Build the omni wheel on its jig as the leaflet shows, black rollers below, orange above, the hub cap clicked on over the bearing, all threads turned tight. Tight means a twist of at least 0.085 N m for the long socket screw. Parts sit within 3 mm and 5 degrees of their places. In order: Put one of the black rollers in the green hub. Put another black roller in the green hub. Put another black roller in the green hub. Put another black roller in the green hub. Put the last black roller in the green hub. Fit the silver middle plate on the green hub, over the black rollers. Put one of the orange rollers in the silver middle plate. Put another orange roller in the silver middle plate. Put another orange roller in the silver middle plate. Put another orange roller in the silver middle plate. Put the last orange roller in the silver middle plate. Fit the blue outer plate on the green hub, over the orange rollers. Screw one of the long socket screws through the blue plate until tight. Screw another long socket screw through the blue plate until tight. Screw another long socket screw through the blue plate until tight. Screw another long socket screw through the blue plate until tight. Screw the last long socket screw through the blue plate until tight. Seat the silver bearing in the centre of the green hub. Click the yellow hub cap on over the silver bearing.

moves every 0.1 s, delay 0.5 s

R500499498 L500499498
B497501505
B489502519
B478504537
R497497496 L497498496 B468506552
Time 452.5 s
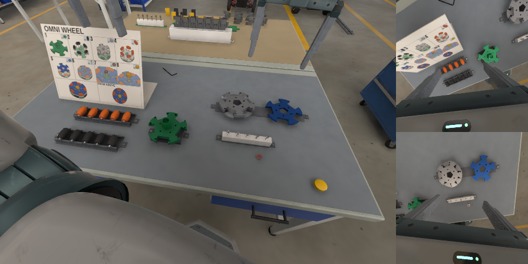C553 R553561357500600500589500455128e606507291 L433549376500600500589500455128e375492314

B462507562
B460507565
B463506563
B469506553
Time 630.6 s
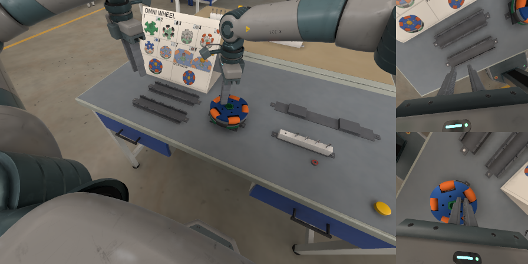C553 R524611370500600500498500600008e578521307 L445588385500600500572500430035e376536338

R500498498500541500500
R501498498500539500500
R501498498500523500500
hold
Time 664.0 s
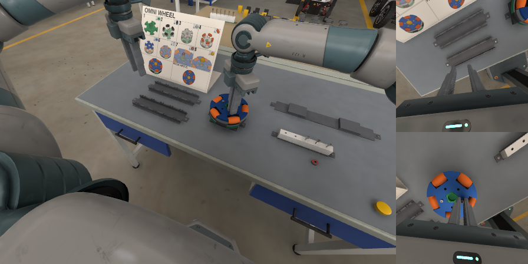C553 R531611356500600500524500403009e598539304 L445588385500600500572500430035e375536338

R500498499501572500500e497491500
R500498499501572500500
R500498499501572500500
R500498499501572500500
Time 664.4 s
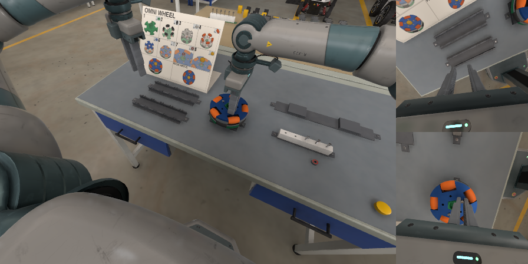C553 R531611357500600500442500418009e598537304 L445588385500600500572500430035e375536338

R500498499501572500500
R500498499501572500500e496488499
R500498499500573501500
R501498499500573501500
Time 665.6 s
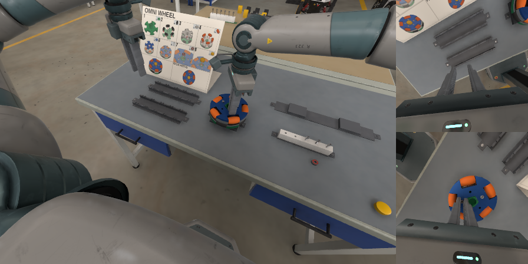C553 R531611357499600500503500600009e596527303 L445588385500600500572500430035e375536338

R500499499500429500500
R500499499500430500500
R501499499501430500500
R501499498501430500500
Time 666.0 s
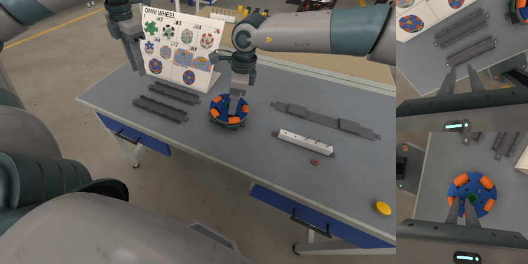C553 R531611357500600500515500599017e595526303 L445588385500600500572500430035e375536338

R501499498500430500500
R500499498500430500500
R500499499500430500500e500507501
R500500499500429500500
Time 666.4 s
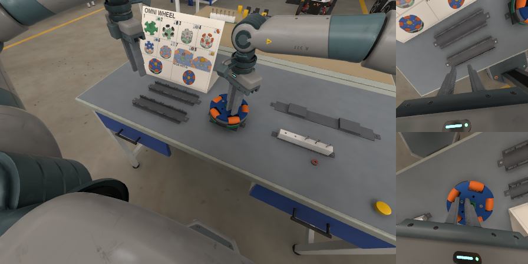C553 R531611357500600500438500578017e596531303 L445588385500600500572500430035e375536338

R500499499500429500500
R500499499500430500500
R501499499500430500500
R501499499501430500500
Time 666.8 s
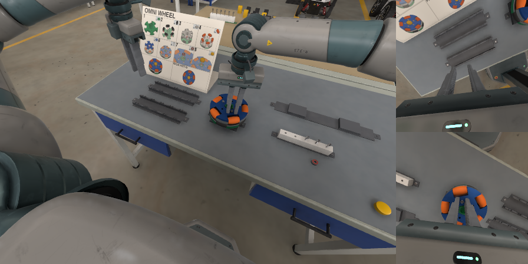C553 R531611356500600500400500507017e597534304 L445588385500600500572500430035e375536338

R501499498500430500500
R500499498500430500500
R500499498500430499500
R500499499500430500500
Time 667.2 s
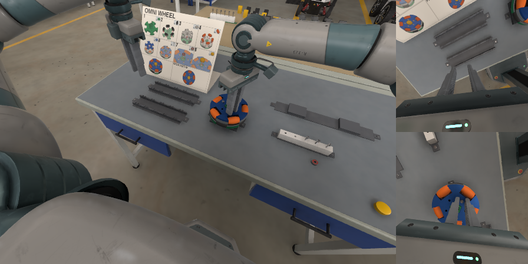C553 R530611357500600500428500431017e598536304 L445588385500600500572500430035e375536338

R500499499500430500500
R500499499500430500500
R501499498500429500500
R501499498500429500500
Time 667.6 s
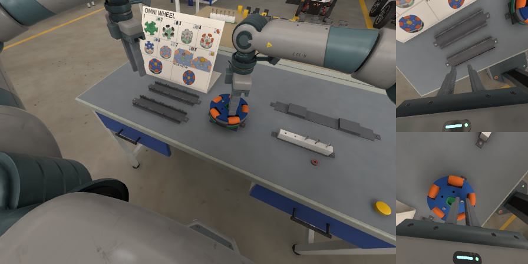C553 R531611356500600500502500400017e598539304 L445588385500600500572500430035e375536338

R501499499500430500500
R500499499501430500500
R500499499501430499500
R500499498500430499500
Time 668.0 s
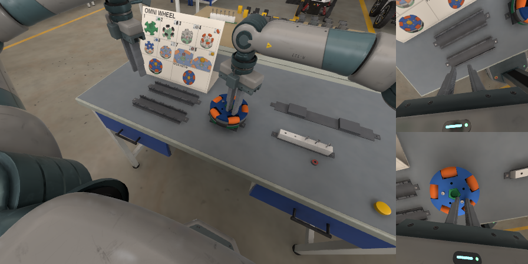C553 R531611357500600500575500434017e598541304 L445588385500600500572500430035e375536338

R500499498500446499500
R500499499500468500483
hold
hold
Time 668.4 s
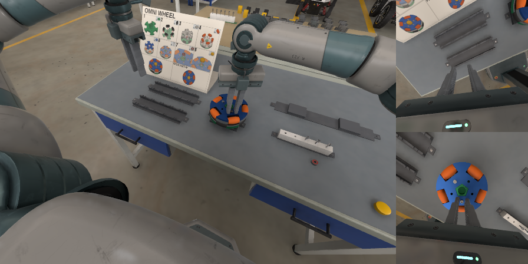C553 R531611357499600500599501511017e599543304 L445588385500600500572500430035e375536338

hold
R500499499500525500500e497495501
R500499499500548500500
R500499499500566500500
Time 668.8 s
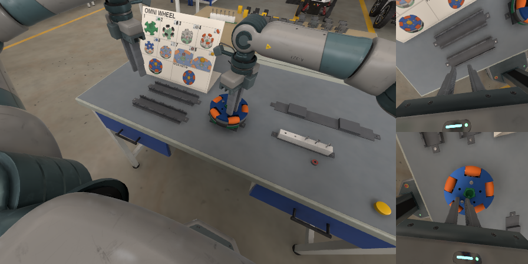C553 R531611356500600500571500570009e598544304 L445588385500600500572500430035e375536338

R501499499500571500500
R501499499500572500500
R500499499501572500500
R500499499501572500500
